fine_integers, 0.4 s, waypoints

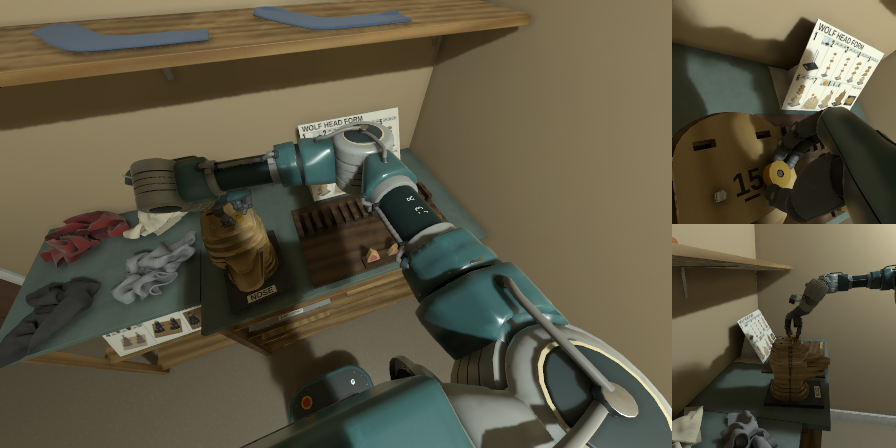R 547 88 275, 0 1 -100, 77 -63 0, 22, tips 14 27 124, 23 63 125, 6 64 125, -10 40 58, -21 40 52. Base. Head -20 53. Camera 124 -26 718, 56 -21 -80, -34 -94 0
54660,8750,27466,-28346,-13414,-21,2165,1399,2684,12419,2324,6318,12462,619,6379,12527,-982,4003,5794,-2131,3990,5223,0,0,0,-3512,9303

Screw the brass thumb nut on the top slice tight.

54551,8782,27413,-23830,-20405,115,2830,1510,2331,12410,2342,6754,12466,573,6772,12464,-907,3932,5874,-2123,3915,5305,4,-28,-1,-3496,9289
